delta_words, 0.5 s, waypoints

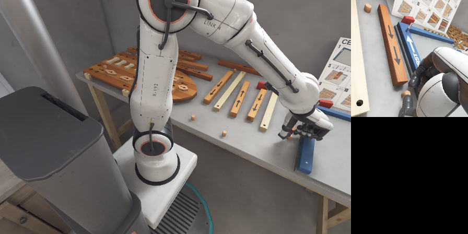R 456 530 447, 1 100 0, 96 -1 28, 9, tips 24 45 155, 25 88 157, 9 62 105, -14 57 94, -30 56 85. Base. Camera 1409, -1 69 73, 100 1 0

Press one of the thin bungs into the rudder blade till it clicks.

R left 1 down 7 tipaway 0t500500500i500501500m501500500r500500500l500499499 B501500500
